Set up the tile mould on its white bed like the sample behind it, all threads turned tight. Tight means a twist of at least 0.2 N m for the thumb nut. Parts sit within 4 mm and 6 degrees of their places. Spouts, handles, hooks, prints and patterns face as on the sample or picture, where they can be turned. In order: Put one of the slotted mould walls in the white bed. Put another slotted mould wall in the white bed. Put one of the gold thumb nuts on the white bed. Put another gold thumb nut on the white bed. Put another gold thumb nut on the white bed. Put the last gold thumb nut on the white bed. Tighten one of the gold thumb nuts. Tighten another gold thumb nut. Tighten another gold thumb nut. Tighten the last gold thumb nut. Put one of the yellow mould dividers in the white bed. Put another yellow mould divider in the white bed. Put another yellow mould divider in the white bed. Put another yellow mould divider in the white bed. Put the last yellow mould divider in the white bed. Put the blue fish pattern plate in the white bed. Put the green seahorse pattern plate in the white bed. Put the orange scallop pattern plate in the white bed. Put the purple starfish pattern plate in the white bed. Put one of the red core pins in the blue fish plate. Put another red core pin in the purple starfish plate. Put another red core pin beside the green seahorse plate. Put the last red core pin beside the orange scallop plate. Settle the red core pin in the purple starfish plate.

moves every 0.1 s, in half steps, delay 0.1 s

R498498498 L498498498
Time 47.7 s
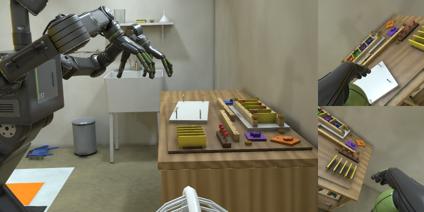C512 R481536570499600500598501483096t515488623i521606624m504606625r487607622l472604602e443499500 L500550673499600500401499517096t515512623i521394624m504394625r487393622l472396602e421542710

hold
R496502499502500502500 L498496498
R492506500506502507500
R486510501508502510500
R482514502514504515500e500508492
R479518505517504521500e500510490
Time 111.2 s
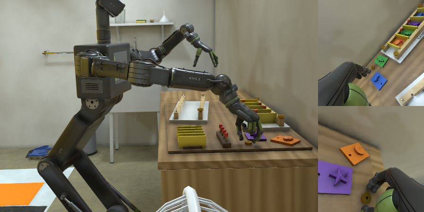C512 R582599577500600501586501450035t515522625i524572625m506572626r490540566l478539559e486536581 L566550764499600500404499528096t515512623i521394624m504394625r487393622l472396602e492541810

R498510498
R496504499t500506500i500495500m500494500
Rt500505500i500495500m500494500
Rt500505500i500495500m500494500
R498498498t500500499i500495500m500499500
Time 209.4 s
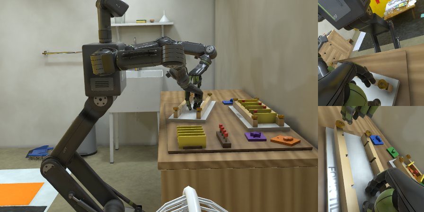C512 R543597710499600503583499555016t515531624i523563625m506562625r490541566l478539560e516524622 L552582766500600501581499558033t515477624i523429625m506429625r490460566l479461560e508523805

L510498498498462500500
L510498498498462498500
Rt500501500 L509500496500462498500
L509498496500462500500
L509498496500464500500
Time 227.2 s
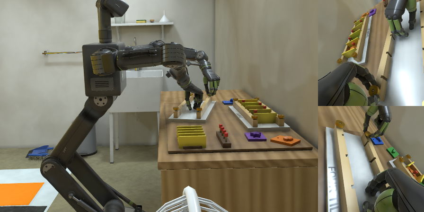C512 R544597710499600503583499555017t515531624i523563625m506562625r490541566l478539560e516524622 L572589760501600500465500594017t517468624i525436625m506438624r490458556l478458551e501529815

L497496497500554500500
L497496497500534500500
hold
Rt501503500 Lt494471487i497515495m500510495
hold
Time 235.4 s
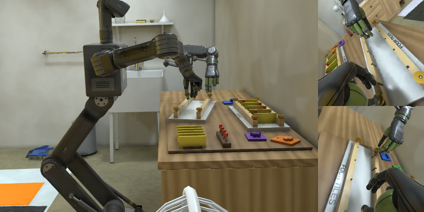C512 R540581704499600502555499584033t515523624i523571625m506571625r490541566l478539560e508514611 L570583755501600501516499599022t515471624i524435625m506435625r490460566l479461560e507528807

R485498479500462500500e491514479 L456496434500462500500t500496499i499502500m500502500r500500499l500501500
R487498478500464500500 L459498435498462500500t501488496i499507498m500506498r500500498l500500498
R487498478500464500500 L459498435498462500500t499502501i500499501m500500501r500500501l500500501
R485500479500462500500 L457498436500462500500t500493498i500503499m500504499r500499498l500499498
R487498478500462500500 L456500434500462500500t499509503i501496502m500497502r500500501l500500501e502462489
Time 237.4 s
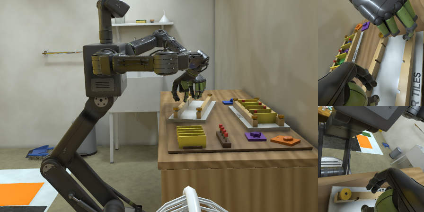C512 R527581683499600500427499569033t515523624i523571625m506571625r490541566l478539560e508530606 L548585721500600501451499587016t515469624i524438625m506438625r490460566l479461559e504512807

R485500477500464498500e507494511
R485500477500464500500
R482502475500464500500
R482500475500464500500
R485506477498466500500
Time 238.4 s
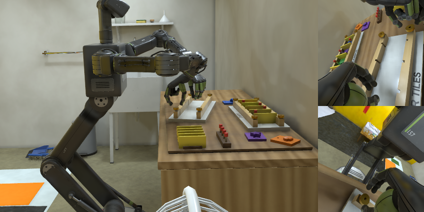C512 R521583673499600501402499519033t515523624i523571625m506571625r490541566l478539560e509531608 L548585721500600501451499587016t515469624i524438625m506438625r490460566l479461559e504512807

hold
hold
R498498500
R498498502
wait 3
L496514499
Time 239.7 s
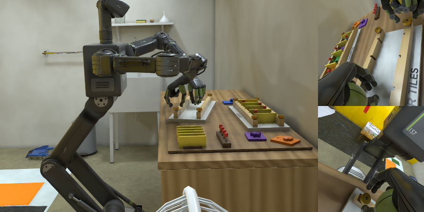C512 R521585673500600501402500520033t515523624i523571625m506571625r490541566l478539560e509532608 L548594721500600501451499587016t515469624i524438625m506438625r490460566l479461559e506516806

R474510485 L498528498
R452502478 L496524501
R441498493 L497526503
R443498519t500506499 Lt500498500
R468498540t498507499e515494521
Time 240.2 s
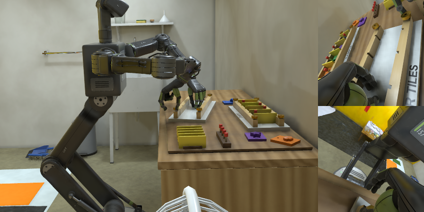C512 R512588670501600501402501520039t517517625i523571625m506571625r490541566l478539560e506533603 L548598721501600501451500587018t514470624i524438625m506438625r490460566l479461559e507518805

R500500545
R536500531t499501500 Lt502497500
R555500508t500499500 Lt502497500
R551498480 Lt502497500
R536500459t501495501 Lt502496500
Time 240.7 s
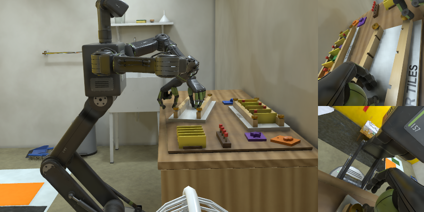C512 R515588678500600501402500519029t513527623i523571625m506571625r490541566l478539560e510533610 L548598721501600501451500587017t514470624i524437625m506438625r490460566l479461559e507518805

R502500454t504495501 Li499501500
R468500460t507498501
R446500486t508503501e481494471
R441500513t505509500
R463498537t500512499 Lt501495500
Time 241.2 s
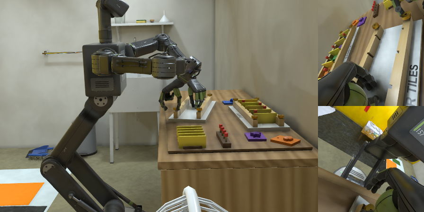C512 R513588671501600501402500520043t518513625i523571625m506571625r490541566l478539560e506533604 L548598721501600501451499587017t515470625i523438625m506438625r490460566l479461559e507518805

R496498546t497508499 L497526505i500499500
R533500529t497502499 Lt503495500
R555500506t497499500 Lt503495500
R551500480
R536500459t500494501e490490482 Lt502496499
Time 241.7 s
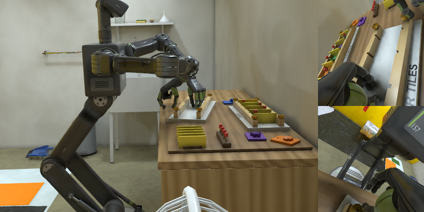C512 R514588679500600501402500519028t515528623i523571625m506571625r490541566l478539560e510534610 L548597721501600501451500587016t515468625i523438625m506438625r490460566l479461559e507518805

R504500452t503493501e481492469
R470500458t508496501e475498463
R445502484t509502501e482500473 Li501500500
R440500514t507508500
R463498535t501512499
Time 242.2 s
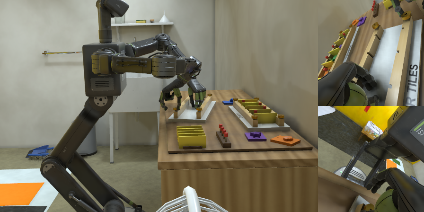C512 R513588671501600501402500520044t517512625i523571625m506571625r490541566l478539560e506533604 L548598721501600501451499587017t515470625i523438625m506438625r490460566l479461559e507517805

R496498544t498509499
R532500532t497503499
R553500509t497500500 Lt503494499
R551500480
R536500459t499494501
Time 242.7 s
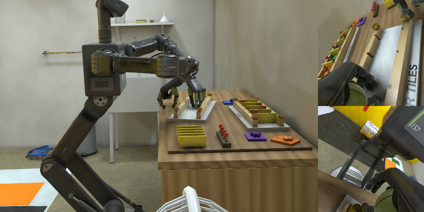C512 R514588679500600501402500519028t515528623i523571625m506571625r490541566l478539560e510534610 L548598721501600501451500587017t514469624i524437625m506438625r490460566l479461559e507518805

R504502452t503492501e480492468 Li499501500
R468502458t507495501 Lt503495500
R445502484t509501501
R441500511t507509500
R463500535t502513499 Lt503493499
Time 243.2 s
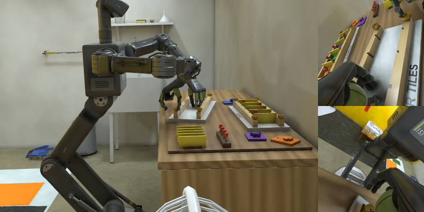C512 R513588671501600501402501520045t517511625i523571625m506571625r490541566l478539560e506533604 L548597721501600501451500587017t515470625i523438625m506438625r490460566l479461559e507518805

R496500546t498510499
R532500532t497503500
R553500509e516496527
R550500478t497498500e503492505 Lt503494499
R535500457 Lt503494499
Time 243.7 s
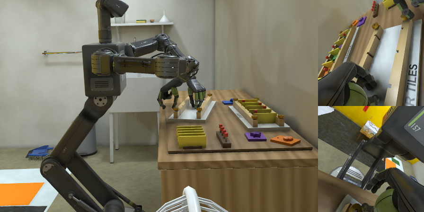C512 R514588679500600501402500519029t515527624i523571625m506571625r490541566l478539560e510534610 L548598721501600501451500587016t515469624i523438625m506438625r490460566l479461559e507518805

R502500452t502494501
R468500460t506497501 Li501500500
R445500484t508502500
R439502512t507509499
R461500535t501513499 Li500499500
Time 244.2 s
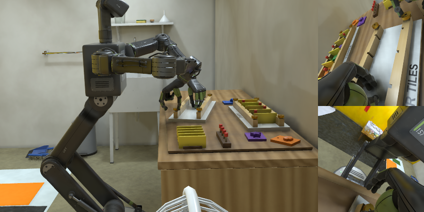C512 R513588671501600501402501520045t517511625i523571625m506571625r490541566l478539560e506533604 L548598721501600501451499587016t515469624i524438625m506438625r490460566l479461559e507518805

R496498544t498510499e522498532
R531500530t497503500e522494534
R555500508t497500500e516496527
R551500480e503500505
R540500460t500495501e493498485 Le503508497
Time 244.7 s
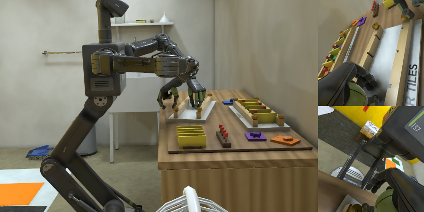C512 R514588679500600501402500519029t515527624i523571625m506571625r490541566l478539560e510533610 L548598721501600501451500587016t515468624i524437625m506438625r490460566l479461559e507518805

R527502463t503493501
R516502478t506496501 Li499500500
Rt503499500
R502498500t501501500
Rt500502500
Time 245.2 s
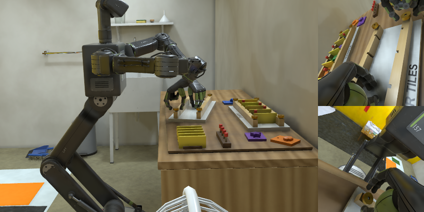C512 R520588673500600501402500519035t516521624i523571625m506571625r490541566l478539560e509533608 L548598721501600501451499587016t515469624i523437625m506438625r490460566l479461559e507517804

hold
Rt499501500
hold
R503500497 Li501500500
R503502497
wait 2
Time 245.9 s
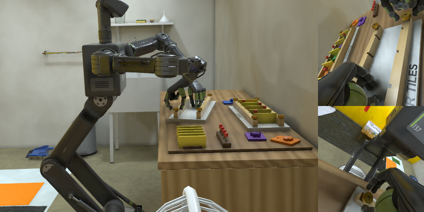C512 R520588673500600501402500519033t515523624i523571625m506571625r490541566l478539560e509533608 L548598721501600501451499587016t515469624i524438625m506438625r490460566l479461559e507517804

hold
R478500486
R454500478498500502500
R442500490
R442500515500500502500t501506499 Li500500501
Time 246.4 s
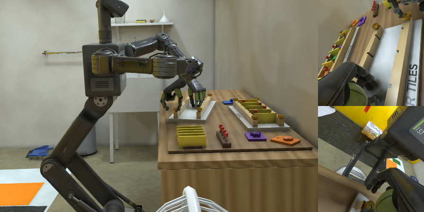C512 R513588670500600500402500520040t517516625i523571625m506571625r490541566l478539560e506534604 L548598721501600501451499587016t515469624i524438625m506438625r490460566l479461559e507517804

R465500537t498508499e512496518
R498500546t496506499
R534498531t499501500 Li500499500
R553500509
R551500480 Lt503493499
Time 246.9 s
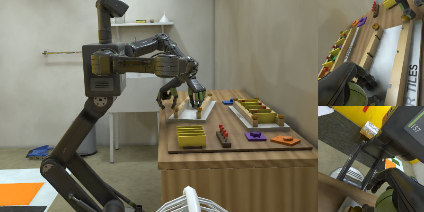C512 R513588679499600500402499520031t514525624i523571625m506571625r490541566l478539560e510533609 L548597721501600501451500587016t515469624i524438626m506438625r490460566l479461559e507517804

R536500459t502496501
R502500452t504494501
R468502458t507497501 Li499501499
R447502485t507502500e481494471
R441500513t505507499
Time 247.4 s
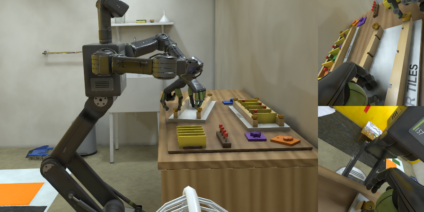C512 R513589671500600501402500520041t517515625i523571625m506571625r490541566l478539560e506534604 L548597721501600501451499587016t515469625i523438625m506438625r490460566l479461559e507517805

R465498537t501509499
R498500546t497507499 Li500500501
R532500532t497502500
R554500510t497500500
R551500480
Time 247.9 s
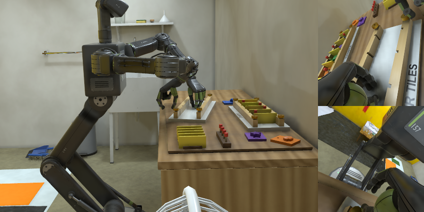C512 R513588679499600500402499519030t516526624i523571625m506571625r490541566l478539560e510534609 L548598721501600501451500587016t515468624i523438626m506438625r490460566l479461559e507517804

R540502458t500495501e493494487 Li501500500
R526502461t503494501
R516504478t505496501
Rt501499500
Rt500501500 Li500499500
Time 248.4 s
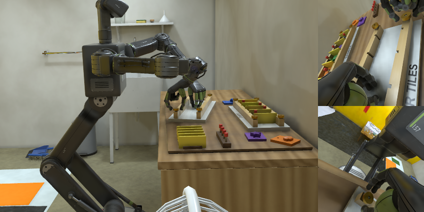C512 R521589673499600501402499520035t515521624i523571625m506571625r490541566l478539560e510534609 L548598721501600501451499587016t515469625i524438625m506438625r490460566l479461559e507517805

hold
Rt500512500i500489500m500488500 Lt503494499
Rt501509498i500496499m500496499r500500499l501500499
Rt500504500i500497500m500497500r500499500l501500500 Lt503495499
Rt500502499i500499499m500499499
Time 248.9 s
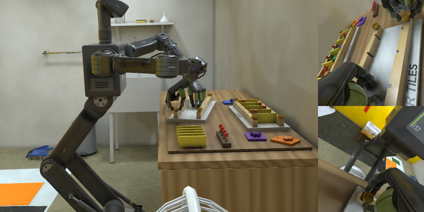C512 R521589673500600500402499520022t515528624i524565625m506565625r490540566l479539559e510534609 L548598721501600501451499587016t515468624i524438625m506438625r490460566l479461559e507517804

Rt501517495i499490498m500490497r500500498l500500499 Li499499500
Rt503531488i498483495m499484494r500500497l500500497
Rt505537483i497481493m499482492
Rr500500497l501501497
Rt505537483r500500497 Lt503495499
Rt505536483l501501498
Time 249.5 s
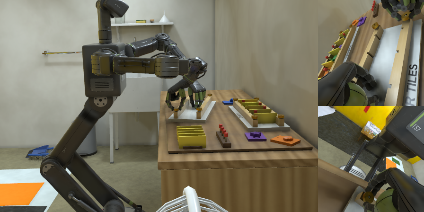C512 R521589673499600501402499519018t514530624i523563625m506562624r490540563l479539556e510534609 L548598721501600501451499587016t515469624i523438625m506438625r490460566l479461559e507517804

Rr500500497l500500498 Li501500500
Lm500499500
Rt506529489i499485495m500487495r500501497l500500498
R502498498500514500500t505524492i499488496m500490496r500501497l500501498
R502498498500536500500t505523492
R501498496500550500500t505524491m499489495r500501498
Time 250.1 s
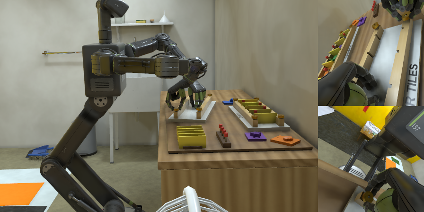C512 R521589673499600500403499523017t514531624i524563625m506563625r490541558l479540552e509534608 L548598721501600501451500587017t515469624i524438625m506437625r490460566l479461559e507517804

R501498496500556500500t506527490i498486496m499488495l500501499e470496458
R501498496500544500500t506529488i497485495m499486494r499502499
R500498498502520500500t507531487i497484494m500485493 Lt502494500
Li500499501
Rt508530487
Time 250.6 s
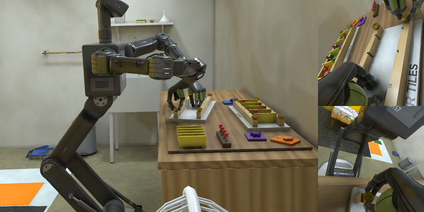C512 R521589673499600501418499558017t512531624i524563625m506563625r490542556l478542551e504534600 L548598721501600501451500587017t515469624i524438625m506437625r490460566l479461559e507517804

hold
R502498498t508529488m499486493 Li499500500
Li500500499
R502498498500514500500
R500498498500536500500 Lt502495499
R500498498500552500500
R500498498500556500500t509529488i497485495m499486494e465492463 Li500500501
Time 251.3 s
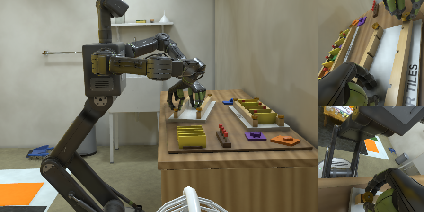C512 R521589673500600501426499567017t513530624i524563625m507563625r490543556l478542551e501534598 L548597721501600501451499587016t515469625i524438625m506437625r490460566l479461559e507517804

R500498498500544500500
hold
hold
hold
R504498499500524500500t505528489i498487495 Lt503495499
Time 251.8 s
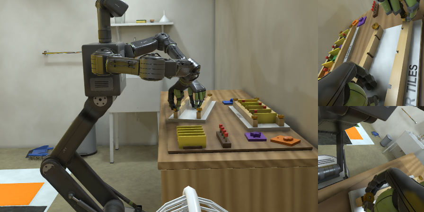C512 R520589673499600501449499586017t517531624i523561625m506564625r490543556l478542551e496533592 L548597721501600501451500587017t514469625i524438626m506437625r490460566l479461559e507517804

R504498499500548500500
R504498499500556500500t505527489i498488495m499484493
R504498499500554498500t505527489 Li500499499
R506498501502534498500m499483492e480490484
Rm499482492
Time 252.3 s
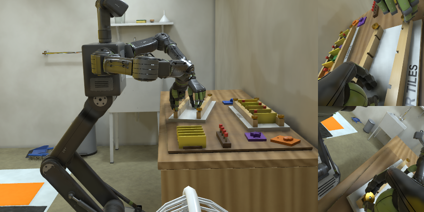C512 R520589672500600500486499599017t514531624i523560624m507565626r490543556l478542551e488532586 L548598721501600501451500587017t514469624i524438625m506437625r490460566l479461559e507517804

R508498500500504500500t508528489 Lt504495500
Lt503496500i500498501
Lt502494499i500501500m500503499r500500499
Lt501500500i500501501m500501500r500500501
R508498500500506500500
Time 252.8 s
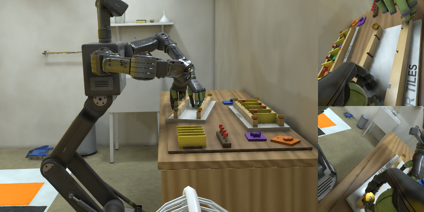C512 R520589673499600501488499599017t514531624i523560624m507565626r490543556l478542551e488532586 L547598721501600501451499587016t514469624i524437625m506438625r490460565l479461559e508516804

R508500498500524498500 Lt502500500r500500501
R508500498500546498500 Lm500499500
R508500498500556498500m498481491 Lt503498500
R508500498500554500500
R510498498500534500500t511529488i498490496m498480490e488486492 Lt503497501
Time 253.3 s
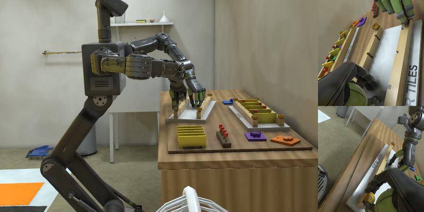C512 R519589673500600501519499598017t512531624i523560624m508566626r490543556l478542551e484531583 L547598721502600501451500587017t514470624i523439625m506438625r490460566l479461559e508517804

R510498498500514498500e495492497 Li500498500
Re500496502
Rt504527488i498490496m497476489 Lt504498500
Rt495522489i499489496m497481492
Rt493513494m499483493 Li500501500
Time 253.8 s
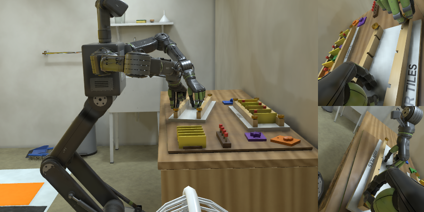C512 R519588674500600501529499596000t526548618i522557623m504562624r490543556l478542551e483529582 L547598721501600501451500587015t515468624i524437625m506438625r490460566l479461559e507517804

Rt496512495
R511502487498488500500t494504499i499495499m501490496r500500502l500499501
R511502487498470500500t492488504i500505501m501500499r500498506l500499503
R511502487500454498500t490476506i501512502m501507501l501498507
R510502488500444498500t489473506i501512501m501509500r500498508l501499504
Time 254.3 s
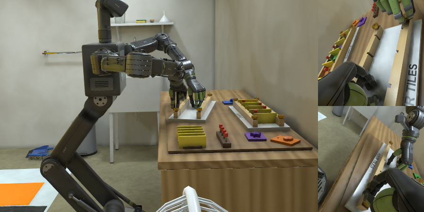C512 R520588674499600501515499599000t528549618i524560624m506563625r490541560l478541553e484529583 L548598721501600501451500587016t515468624i524438625m506438625r490460566l479461559e507517804

R510504490500448498500t484469506i500508500m500508500 Lt503500501
R511508493500460500500t482471504i499503500m500503500r500500502l500500502
R504504501500478502500t490488501r500500501 Lt504499501
Rt500502500
R500498502498498498500t504508500m500499500r500500501l500500501 Lt504497500
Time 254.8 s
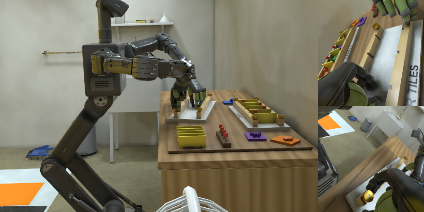C512 R521589672499600502481498598040t510515624i523570625m506571625r490540565l478540558e489532586 L548597721501600501451499587018t515471625i523438625m506438625r490460566l479461559e507517804

R500500500t504511500i500494500m500494500l501499501 Lt504496499
R500500500500500500500t502514500i500490500m500489500
Rt501505500i500499500m500498500
Rt501509497i499497498m500497498r500500499l500500499
Rt502520492i498491496m499492495r500500497l500501498 Lt503496500
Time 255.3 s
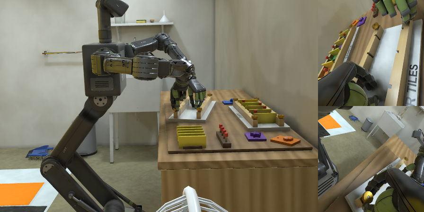C512 R521589673500600501481499598023t515528625i524566626m507565626r490540566l479539559e490532587 L548598721501600501451500587017t515470624i524438625m506438625r490460566l479461559e507517804

Rt504532486i498483494m499484493l501500497
Rt504532486i498482494m499484493r500500497l501501497
Rt504532485i498481493m499482492r500500497
Rr500500497l500500498
Rr500500497l500500498
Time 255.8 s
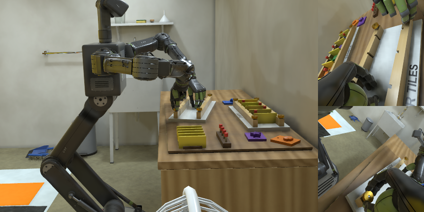C512 R521589672500600501481499598016t516532623i524564625m505562624r490540562l479540555e490532587 L548598721501600501451499587017t515470625i524438625m506438625r490460566l479461559e507517804

Rt503532485i496481493m501486493r500500497l500500498 Lt503495500
Li501499500
Rt502532485m501486494r500501497l500501498
R498498500500506500500
R498498500500518500500 Lt503495499i499500500
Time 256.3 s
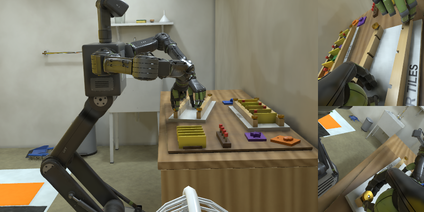C512 R521589673500600501481499598017t516532623i524564625m506562624r490540558l478540552e490532587 L548597721501600501451499587017t515469625i524437625m506438625r490460566l479461559e507516804

R498498500500526500500
R498498500500530500500r500501499l500501499e483488489
R500498500500536500500
R500498500500548500500
R502498500500556500500t507531486i497483494r499502499 Li501501500
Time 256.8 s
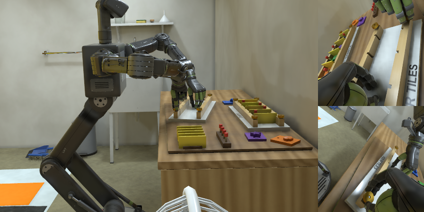C512 R520589673500600501510499600016t510532623i524563625m506563625r490541556l478542551e486530584 L548598721501600501451499587017t515469624i523437625m506438625r490460566l479461559e507517804

R504498499500560500500
R504498499500560500500t512529487i497484494
R500498498500560500500
R502498498500548500500t515528488m498485493 Lt503495499
R502498498500524500500t517527490i498486495
